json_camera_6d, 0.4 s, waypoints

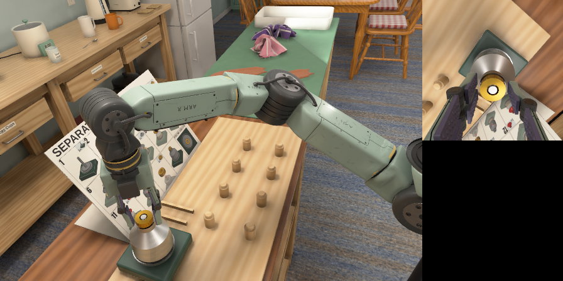R -140 153 626, 9 79 61, -97 22 -14, 44. Base. Camera 648, -9 -79 -61
{"arm": {"position": [-0.140, 0.153, 0.626], "rotation": [0.239, 0.575, -0.783, -0.967, 0.217, -0.136], "gripper": 0.044}, "base": [0.000, 0.000, 0.000]}

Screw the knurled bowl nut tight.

{"arm": {"position": [-0.140, 0.153, 0.625], "rotation": [0.906, 0.186, -0.381, -0.414, 0.585, -0.697], "gripper": 0.044}, "base": [0.000, 0.000, 0.000]}
